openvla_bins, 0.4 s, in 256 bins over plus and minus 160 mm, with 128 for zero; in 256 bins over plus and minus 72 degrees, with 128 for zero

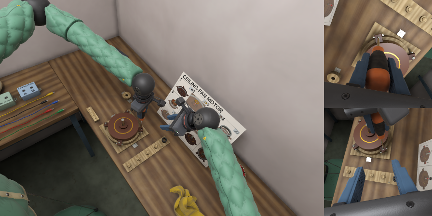R 19 61 811, -63 10 77, 53 -68 51, 46. L -93 25 912, -11 56 82, -56 65 -51, 29. Base. Camera 1801, 10 -56 -82

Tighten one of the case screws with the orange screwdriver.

128 128 128 128 128 128 108 128 129 127 119 176 198 44 128 128 128
